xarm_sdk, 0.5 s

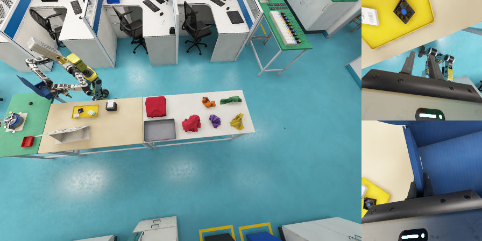R 454 115 166, 50 -2 -87, -4 -100 0, 9. L 324 331 204, 0 0 -100, 18 -98 0, 32. Base. Camera 102 1944 1682, -29 -19 -94, -63 77 4
right.set_servo_cartesian([454.1, 115.5, 166.0, -179.8, -30.1, -2.1])
right.set_gripper_position(72)
left.set_servo_cartesian([324.1, 331.0, 203.5, -180.0, -0.1, 10.1])
left.set_gripper_position(249)
base.move(0.0, 0.0, 0.0)

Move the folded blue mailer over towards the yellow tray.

right.set_servo_cartesian([453.9, 115.6, 166.3, -180.0, -30.2, -2.0])
right.set_gripper_position(53)
left.set_servo_cartesian([324.0, 331.2, 203.4, -179.9, 0.0, 10.1])
base.move(116.2, 6.7, 6.6)
